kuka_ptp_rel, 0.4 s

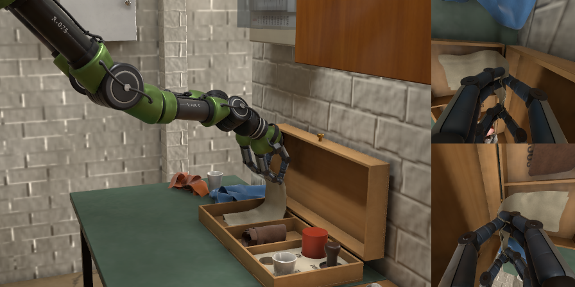R joints -18 36 43 -34 -24 -139, 782 -36 147, 34 4 -94, -94 -1 -34, 0, tips 0 -7 146, 12 2 147, -12 3 147. L joints -16 35 46 -31 -25 -142, 781 56 147, 34 -3 -94, 94 0 34, 0, tips 0 6 146, 12 -5 147, -12 -5 147. Torso joints 772. Base. Camera 101 -1365 586, 34 91 -23, 94 -35 0

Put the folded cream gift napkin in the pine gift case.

R: PTP_REL {A1 -0.41, A2 -1.92, A3 -0.77, A4 -4.54, A5 1.90, A6 5.02}
R: GRIP(0.2)
L: PTP_REL {A1 -0.51, A2 -1.91, A3 -0.90, A4 -4.52, A5 2.04, A6 5.02}
